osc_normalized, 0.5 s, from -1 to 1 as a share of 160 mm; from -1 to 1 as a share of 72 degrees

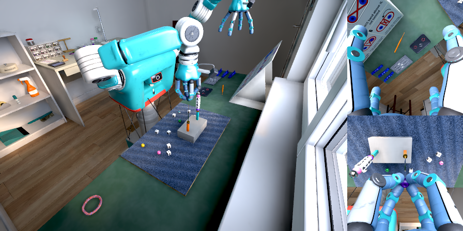R 510 -250 216, 0 0 -100, -69 -73 0, 9, tips 0 -11 123, 11 0 122, 0 12 123, -12 0 123. L 522 162 368, 0 0 -100, 0 -100 0, 126, tips 0 73 123, 73 0 123, 0 -73 123, -73 0 123. Base. Camera 767 -692 514, -48 64 -60, 82 57 -5

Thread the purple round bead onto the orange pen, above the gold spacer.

[0.033, 0.000, -0.140, 0.000, 0.000, 0.000, 1.00, 0.000, 0.000, 0.000, 0.000, 0.000, 0.000, 0.000, 0.000, 0.000, -0.007, 0.000, 0.003, 0.000, 0.000, 0.000, 0.000, 0.000, 0.000, -1.00, 0.000, 0.000, 0.000, 0.000, 0.000, 0.000, 0.000, 0.000, 0.000, 0.000, 0.000, 0.000, 0.000, 0.000, 0.000]
